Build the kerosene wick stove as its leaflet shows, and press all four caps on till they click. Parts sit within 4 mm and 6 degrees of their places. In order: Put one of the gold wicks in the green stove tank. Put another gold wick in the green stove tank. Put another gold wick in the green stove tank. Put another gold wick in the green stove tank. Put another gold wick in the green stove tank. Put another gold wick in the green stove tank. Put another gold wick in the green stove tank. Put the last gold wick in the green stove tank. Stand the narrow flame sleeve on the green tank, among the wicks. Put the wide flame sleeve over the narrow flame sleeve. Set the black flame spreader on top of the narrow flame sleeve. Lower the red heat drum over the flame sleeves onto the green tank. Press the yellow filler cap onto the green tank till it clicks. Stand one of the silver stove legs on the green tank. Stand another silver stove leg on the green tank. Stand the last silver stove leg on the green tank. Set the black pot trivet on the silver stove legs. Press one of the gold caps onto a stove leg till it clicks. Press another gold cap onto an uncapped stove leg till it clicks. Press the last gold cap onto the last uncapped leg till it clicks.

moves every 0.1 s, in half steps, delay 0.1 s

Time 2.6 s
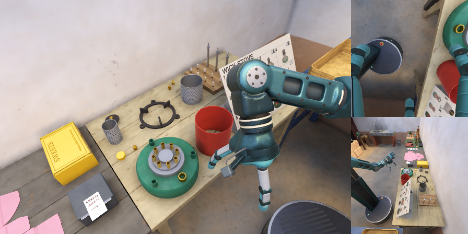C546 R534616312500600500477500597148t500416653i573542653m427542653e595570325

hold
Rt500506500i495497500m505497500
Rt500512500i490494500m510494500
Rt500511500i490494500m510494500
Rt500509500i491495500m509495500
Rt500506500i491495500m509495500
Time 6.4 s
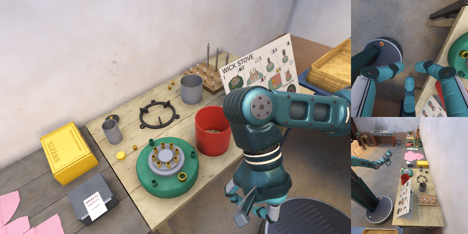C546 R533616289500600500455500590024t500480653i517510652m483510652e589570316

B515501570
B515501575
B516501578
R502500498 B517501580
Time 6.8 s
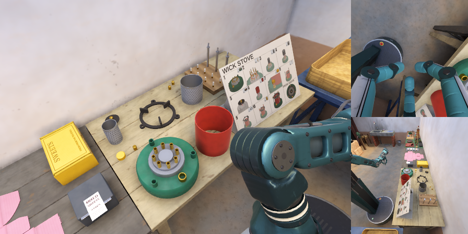C546 R537616268500600500437500578024t500480653i517510652m483510652e585570307

B518501582
B517501583
B517502584
B517502584
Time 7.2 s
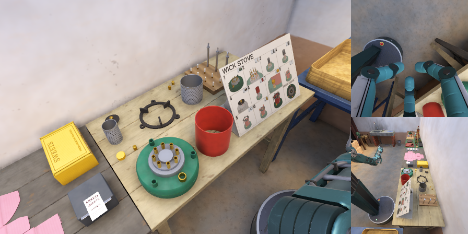C546 R545616249500600500422500562024t500480653i517510652m483510652e584570298

B517502581
B517501577
B516501575
B515501572
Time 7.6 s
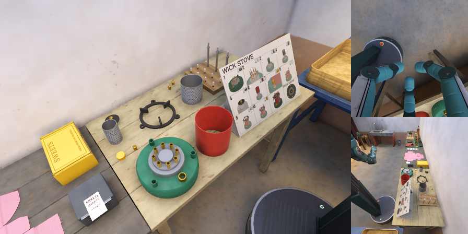C546 R560616227500600500408500539024t500480653i517510652m483510652e585570285

B514501568
R500500500 B513501562
B512501556
B511501550
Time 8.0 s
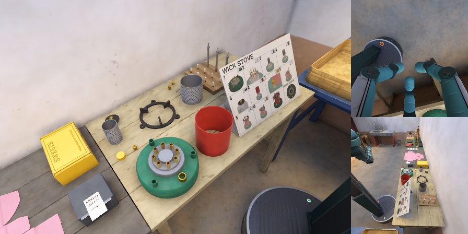C546 R575616215500600500402500520024t500480653i517510652m483510652e588570276

B509501543
R499500502 B507501535
B505501527
B504501519
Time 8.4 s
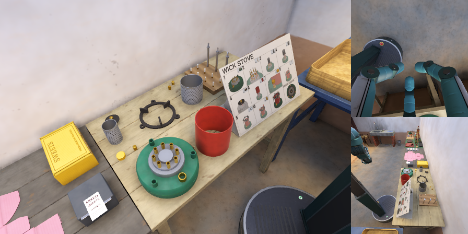C546 R583616210500600500400500509024t500480653i517510652m483510652e590570272

B503501512
R499500501 B502501503
B506500493
B513500481
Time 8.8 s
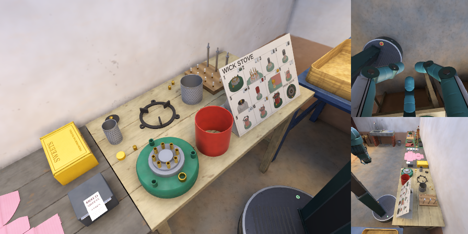C546 R584616209500600500400500508024t500480653i517510652m483510652e589570271

B523500467
R490500502 B531499455
B539498443
B545498435
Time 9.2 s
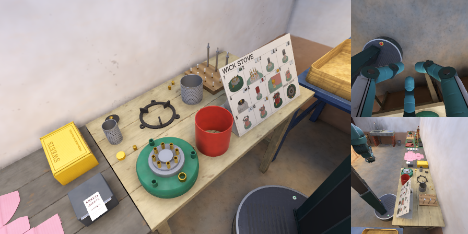C546 R558616217500600500402500519024t500480653i517510652m483510652e571570278

B550497429
R499498504 B554496423
B557495420
B558495419
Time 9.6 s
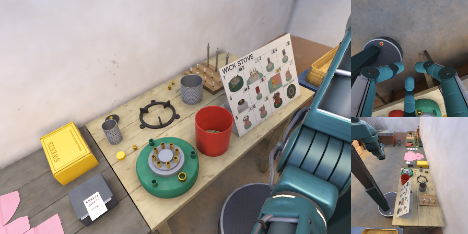C546 R513616240500600500408500540024t500480653i517510652m483510652e539570297

B557495421
B556495424
B553496428
B548496435
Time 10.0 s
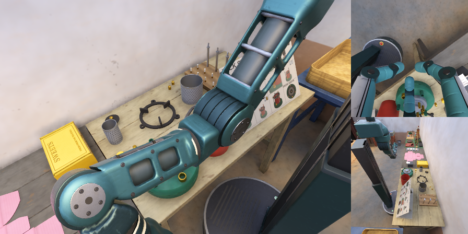C546 R472616274500600500420500560024t500480653i517510652m483510652e511570323

B543497443
B537497453
B529498463
R502500496 B520498474
